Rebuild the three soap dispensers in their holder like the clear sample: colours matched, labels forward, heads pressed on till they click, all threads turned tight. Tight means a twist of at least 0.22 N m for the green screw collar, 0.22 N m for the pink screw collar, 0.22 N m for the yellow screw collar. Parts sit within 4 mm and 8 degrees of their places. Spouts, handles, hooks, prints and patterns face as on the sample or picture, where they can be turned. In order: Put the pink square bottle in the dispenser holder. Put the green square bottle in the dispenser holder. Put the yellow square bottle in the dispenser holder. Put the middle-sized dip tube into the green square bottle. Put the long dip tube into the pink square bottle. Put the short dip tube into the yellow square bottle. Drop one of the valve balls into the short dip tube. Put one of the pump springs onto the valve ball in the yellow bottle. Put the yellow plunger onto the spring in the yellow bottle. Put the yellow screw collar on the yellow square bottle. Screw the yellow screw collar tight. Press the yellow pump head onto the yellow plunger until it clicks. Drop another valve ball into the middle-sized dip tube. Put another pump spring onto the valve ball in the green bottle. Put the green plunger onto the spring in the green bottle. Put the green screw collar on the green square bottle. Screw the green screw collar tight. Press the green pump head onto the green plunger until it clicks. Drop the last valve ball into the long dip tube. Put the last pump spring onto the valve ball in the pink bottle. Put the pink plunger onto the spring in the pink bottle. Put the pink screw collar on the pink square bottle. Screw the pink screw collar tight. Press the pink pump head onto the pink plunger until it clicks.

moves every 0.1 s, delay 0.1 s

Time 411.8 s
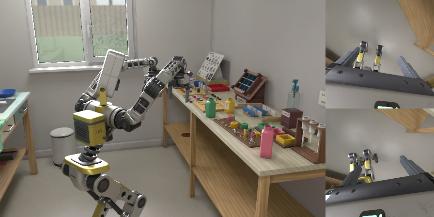C516 R521610672499600501574501433110e489577611 L483618739500600500574500433110e413577749

hold
R500499500 L500499500
R500495500e500495500 L500495500e500495500
R500490500e500489500 L500490500e500489500
R500485500e500484500 L500485500e500484500
R500481500e500481500 L500481500e500481500
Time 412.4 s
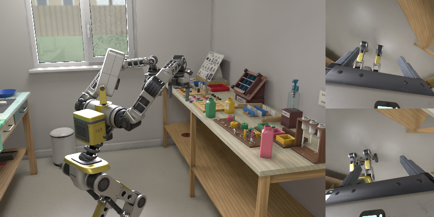C516 R521608672499600501574501433110e488575611 L483616739500600500574500433110e413574749

R500477500e500479501 L500477500e500479500
R500473500e499477502 L500473500e501479498
R500476500e499478501 L500476500e501479499
R500479500e500479500 L500479500e500479500
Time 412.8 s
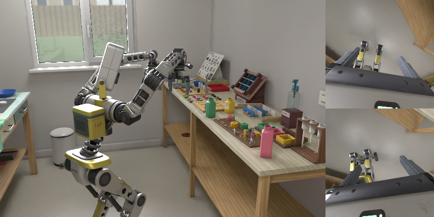C516 R521598672499600501574501433110e488566612 L483606739500600500574500433110e413566748

R500481500e501480499 L500480500e500479501
R500480500e500479500 L500480500e500479500
R500479500e500479500 L500479500e500479500
R500478500e500479500 L500478500e500479500
